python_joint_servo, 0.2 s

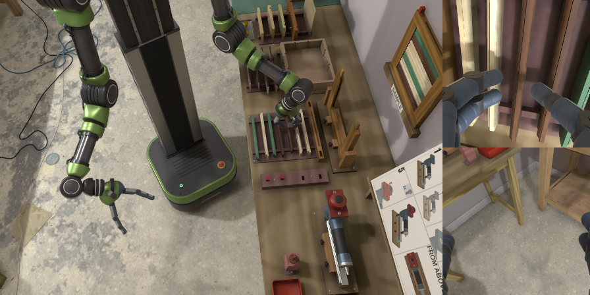R joints 43 5 74 62 -106 7, 516 -347 186, 74 37 -56, 41 -91 -6, 126, tips 0 -75 146, 12 74 147, -12 74 147. L joints 27 4 72 18 -100 38, 417 371 57, 7 17 -98, -42 -89 -19, 29, tips 0 23 146, 12 -22 147, -12 -22 147. Torso joints 841. Base. Camera 1074 -216 1395, -46 18 -87, 48 88 -7
right.servo_j([0.743, 0.096, 1.292, 1.079, -1.856, 0.116])
right.gripper.move(0.126)
right.move_thumb(0.000, -0.075, 0.146)
right.move_index(0.012, 0.074, 0.147)
right.move_middle(-0.012, 0.074, 0.147)
left.servo_j([0.464, 0.073, 1.264, 0.308, -1.744, 0.660])
left.gripper.move(0.029)
left.move_thumb(0.000, 0.023, 0.146)
left.move_index(0.012, -0.022, 0.147)
left.move_middle(-0.012, -0.022, 0.147)
torso.move(0.841)
base.move(0.000, 0.000, 0.000)

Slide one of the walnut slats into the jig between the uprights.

left.servo_j([0.466, 0.074, 1.256, 0.309, -1.737, 0.656])
left.move_thumb(0.000, 0.024, 0.146)
left.move_index(0.012, -0.022, 0.146)
left.move_middle(-0.012, -0.023, 0.147)
